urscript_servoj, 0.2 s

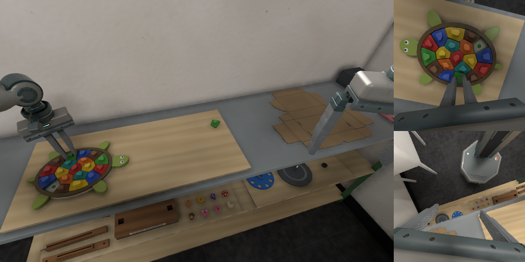R joints 103 52 -76 128 -68 104 -100, 439 -241 263, 0 0 -100, 0 100 0, 128. L joints 98 85 -107 112 -93 81 -105, 455 543 44, 0 0 -100, -75 66 0, 18. Torso joints 644. Base. Camera 134 18 572, 69 14 -71, 20 -98 0
servoj([1.7994, 0.9044, -1.3273, 2.2397, -1.1897, 1.8068, -1.7431]) # right
rq_move(0) # right
servoj([1.7054, 1.4775, -1.8704, 1.9461, -1.6224, 1.4129, -1.8266]) # left
rq_move(220) # left
set_torso([0.644])
set_base([0.000, 0.000, 0.0000])

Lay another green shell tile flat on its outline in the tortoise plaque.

servoj([1.7023, 1.4759, -1.8711, 1.9447, -1.6223, 1.4099, -1.8265]) # left
rq_move(190) # left
set_base([0.000, 0.000, 0.0003])
